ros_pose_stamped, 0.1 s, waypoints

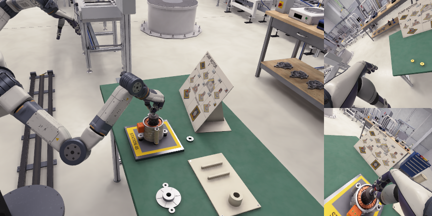R 548 -512 1041, 11 9 -99, 98 -19 9, 0, tips 14 41 124, 27 59 127, 6 48 123, -10 43 56, -22 42 51. L 496 85 1225, 0 0 -100, -100 0 0, 96, tips 15 12 123, 21 -106 124, 4 -106 125, -13 -107 122, -28 -104 102. Camera -127 -1220 1714, 60 58 -56, 71 -70 4
right_pose: {position: {x: 0.5481, y: -0.5124, z: 1.0407}, orientation: {x: 0.768, y: 0.636, z: 0.073, w: 0.001}}
right_gripper: {position: 0.0000}
right_thumb: {thumb_x: 0.0144, thumb_y: 0.0411, thumb_z: 0.1238}
right_index: {index_x: 0.0272, index_y: 0.0587, index_z: 0.1273}
right_middle: {middle_x: 0.0057, middle_y: 0.0476, middle_z: 0.1226}
right_ring: {ring_x: -0.0101, ring_y: 0.0434, ring_z: 0.0555}
right_little: {little_x: -0.0218, little_y: 0.0415, little_z: 0.0508}
left_pose: {position: {x: 0.4963, y: 0.0846, z: 1.2254}, orientation: {x: 0.707, y: -0.707, z: 0.000, w: 0.001}}
left_gripper: {position: 0.0960}
left_thumb: {thumb_x: 0.0151, thumb_y: 0.0120, thumb_z: 0.1231}
left_index: {index_x: 0.0211, index_y: -0.1057, index_z: 0.1242}
left_middle: {middle_x: 0.0040, middle_y: -0.1062, middle_z: 0.1253}
left_ring: {ring_x: -0.0125, ring_y: -0.1069, ring_z: 0.1215}
left_little: {little_x: -0.0281, little_y: -0.1044, little_z: 0.1022}

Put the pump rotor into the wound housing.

right_pose: {position: {x: 0.5467, y: -0.5120, z: 1.0261}, orientation: {x: 0.768, y: 0.636, z: 0.073, w: 0.002}}
right_thumb: {thumb_x: 0.0177, thumb_y: 0.0599, thumb_z: 0.1162}
right_index: {index_x: 0.0214, index_y: 0.0421, index_z: 0.1204}
right_middle: {middle_x: 0.0054, middle_y: 0.0428, middle_z: 0.1197}
right_ring: {ring_x: -0.0102, ring_y: 0.0437, ring_z: 0.0553}
right_little: {little_x: -0.0207, little_y: 0.0402, little_z: 0.0523}
left_pose: {position: {x: 0.4956, y: 0.0852, z: 1.2256}, orientation: {x: 0.708, y: -0.707, z: 0.000, w: 0.001}}
